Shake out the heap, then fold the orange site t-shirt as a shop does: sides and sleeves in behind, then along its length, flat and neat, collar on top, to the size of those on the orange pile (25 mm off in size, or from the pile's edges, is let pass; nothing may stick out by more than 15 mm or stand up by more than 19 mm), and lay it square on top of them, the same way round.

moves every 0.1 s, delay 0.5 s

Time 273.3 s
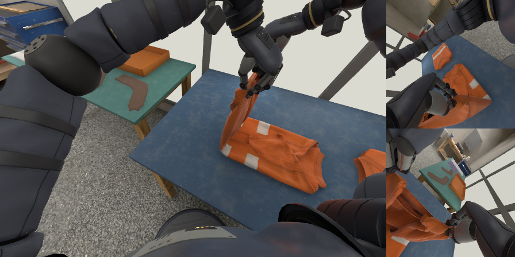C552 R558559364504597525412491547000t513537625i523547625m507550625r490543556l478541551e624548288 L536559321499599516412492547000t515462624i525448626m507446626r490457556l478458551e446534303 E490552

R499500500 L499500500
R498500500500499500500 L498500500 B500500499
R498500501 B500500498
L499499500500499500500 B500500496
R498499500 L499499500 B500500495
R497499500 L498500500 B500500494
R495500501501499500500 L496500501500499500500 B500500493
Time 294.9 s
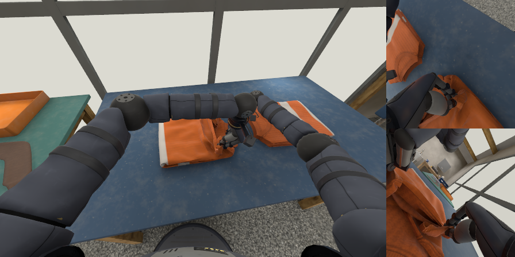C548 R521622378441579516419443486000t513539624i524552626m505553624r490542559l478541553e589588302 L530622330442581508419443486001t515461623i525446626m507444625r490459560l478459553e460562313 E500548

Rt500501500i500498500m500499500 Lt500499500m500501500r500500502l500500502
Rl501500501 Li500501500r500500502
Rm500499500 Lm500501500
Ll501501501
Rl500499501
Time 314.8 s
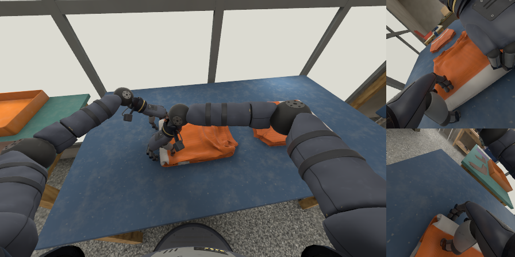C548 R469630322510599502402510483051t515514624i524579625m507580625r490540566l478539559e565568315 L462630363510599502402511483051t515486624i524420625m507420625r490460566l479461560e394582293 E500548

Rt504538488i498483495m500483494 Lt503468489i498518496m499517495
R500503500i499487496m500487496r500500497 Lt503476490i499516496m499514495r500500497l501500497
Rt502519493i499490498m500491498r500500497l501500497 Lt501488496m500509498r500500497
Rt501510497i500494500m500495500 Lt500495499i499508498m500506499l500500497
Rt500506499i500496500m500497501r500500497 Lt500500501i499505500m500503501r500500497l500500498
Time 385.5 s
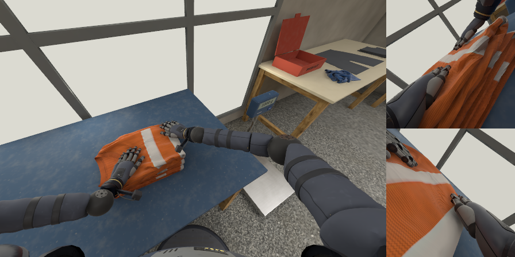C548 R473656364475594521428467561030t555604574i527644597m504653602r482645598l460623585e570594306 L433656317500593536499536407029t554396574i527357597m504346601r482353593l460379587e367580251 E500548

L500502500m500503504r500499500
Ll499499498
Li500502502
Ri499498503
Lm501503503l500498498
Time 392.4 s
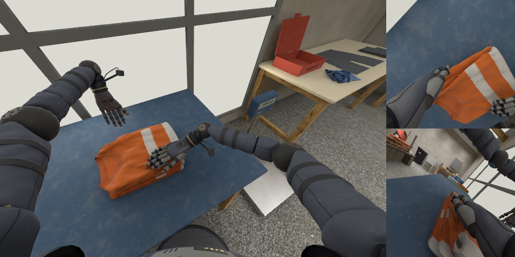C548 R475649321463591480420458458030t555604574i527643596m504653602r482645598l460623585e575599302 L416613356544547423524412459030t556396574i527356597m504347602r482355597l460377585e403565303 E500548

R500510500500500501500
R501510500
R501509500
R500506500
R500503500
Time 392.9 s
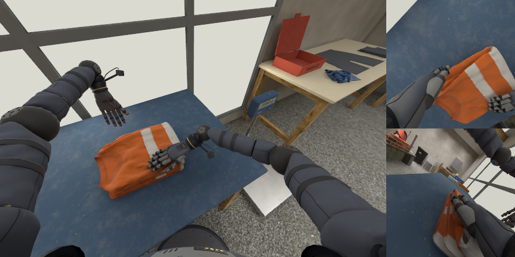C548 R475654320463591480420458458030t555604574i527643596m504653602r482645598l460623585e573601300 L416613356544547423524412459030t556396574i527356597m504347602r482355597l460377585e403565303 E500548

hold
Ri500500501
Rr501500500
hold
hold
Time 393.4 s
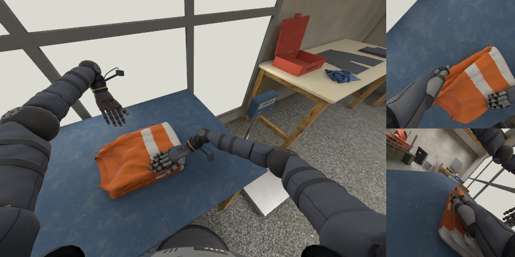C548 R475658321462590480420457458030t555604574i527643596m504654602r482645598l460623585e572603299 L416613356544547423524412459030t556396574i527356597m504347602r482355597l460377585e403565303 E500548

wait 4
Rm501499501
hold
Li500501500
Lt514512507i499507507m500504504r500501501
Ri499499500m500499502 Lt523539524i497514514m500513511r501507508l501501501
Lt510569542i495529523m500528519r503520517l504507508
Rm500498502 Lt471589544i496530520m500535517r504527519l507510511
Lt441583528m500528512r504528516l510515513
Lt451553510i499511505m500517505r502518509
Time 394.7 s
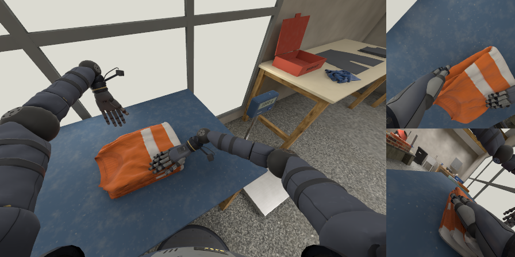C548 R475658320462590480420457458030t555604574i527644597m505654601r483645597l460623585e572604299 L416613356544547423524412459030t558398575i526358599m504347603r482356597l460377585e403565303 E500548

Lt469526498m500511502r501511504
Rm500499501 Lt488509497l502504503
Ri500501500 Ll501501501
hold
Rm500499501 L500501501t499490501i500505501m500506500r500506500l500504502
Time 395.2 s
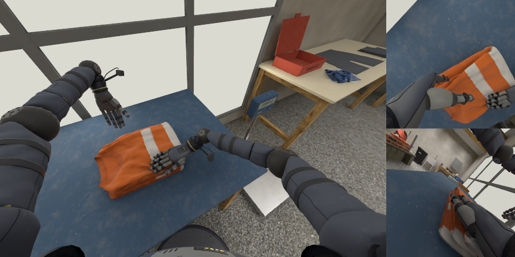C548 R475658321462590480420457458029t555604574i526643597m505653602r483645597l460623585e572604299 L416613356544547423524412459092t535497626i522393624m504385624r487386619l469390598e403565303 E500548

L499505504502500501500t500484502i500512501m500512500r500513500l500509505
L497510507504500502500t500490501i500513501m500512500r500513500l500508504
L496515511506500503500t500494500i500510500m500511500r500511500l500506503
L495518514508500504500t500496500i500504500m500505500l500502501
L494520515508500505500t500497500i499500500m499500500l501504501
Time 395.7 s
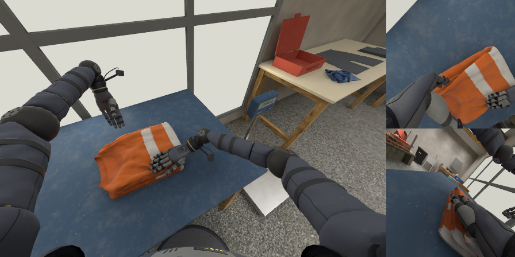C548 R475658321462590480420457458030t555604574i527644596m505653602r483645597l460623585e572604299 L416613356544547423524412459096t515510623i521396625m504395625r487395621l472397603e403565303 E500548

L494521514508500505500t500490500i500504500m500501500
L496522511508500504500t500499500i500500499
L497523507507500504500i500501500m500502500l500502501
Rm499499501 L498524503506500503500i500499500m500502500e490507493
L500524500505500503500
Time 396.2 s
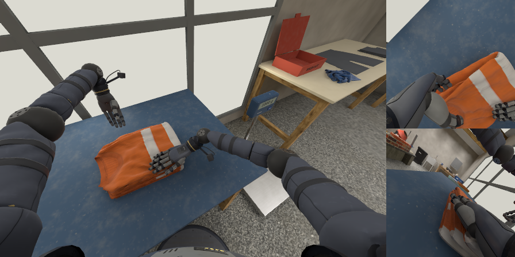C548 R475658320462590480420457458030t555604574i527644596m505653602r483645597l460623585e572604299 L413620362541557429528418451073t515497624i521410626m504409625r487410621l472406607e406567305 E500548

L500519499504500502500l500499500
Rm500500501 L501513500503500501500
L500506500
hold
Rm500499501
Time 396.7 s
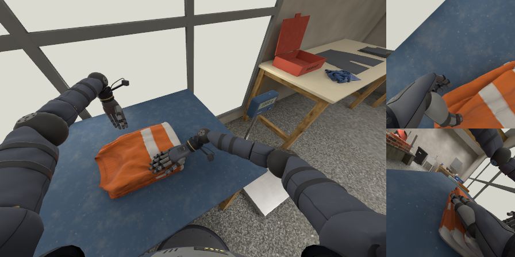C548 R475658320462590480420457458030t555604574i527644596m504653602r483645597l460623585e572604299 L411633366536568436533426441069t515495624i521410625m504410625r487410621l473410609e403571302 E500548

hold
hold
hold
Rm501499501
hold
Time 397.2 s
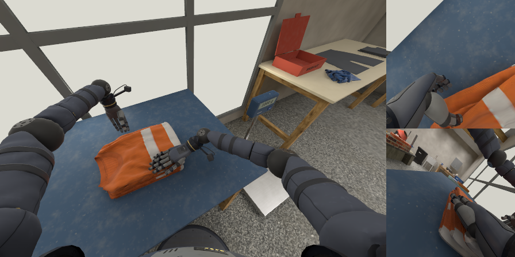C548 R475658321462590480420457458030t555604574i527644596m504654602r483645597l460623585e572603299 L411638366535570438534429438069t515495624i521410625m504411625r487410621l472409608e401573301 E500548

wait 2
Rm500499501 L501500499
L503499497
Rm500498501 L504499495500500501500
L505499493
L505499492
L506498492
L505498493
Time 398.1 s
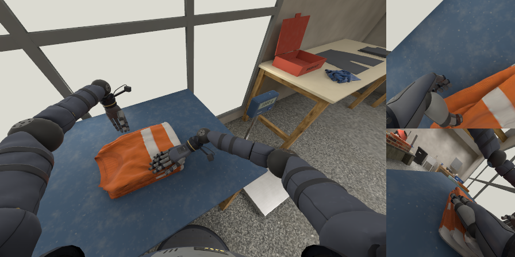C548 R475658320462590480420457458030t555604574i527644596m504654602r483645597l460623585e572603299 L412638365535571438535429439069t515495624i521410625m504411625r487410621l472409608e400573300 E500548

L505497494
L505497494
L505496493
Rm500499502 L505496493
L505497493
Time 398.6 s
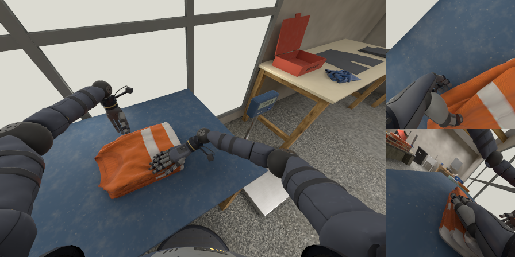C548 R475658320462590480420457458030t555604574i527644596m504653602r483645597l460623585e572603299 L415637361534571439535430438069t515495624i521410625m504411625r487410621l472409608e395573297 E500548

Rm500500501 L505499493
L504499492
L504499492
L505500492
L505500492
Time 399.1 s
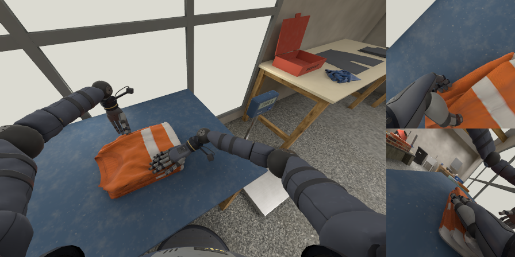C548 R475658321462590480420457458030t555604574i527644596m504653602r483645597l460623585e572603299 L418635358535571439535430438069t515495624i521410625m504411625r487410621l472409608e392572294 E500548

L504500492
L503500494
L502500495
L502500497
hold
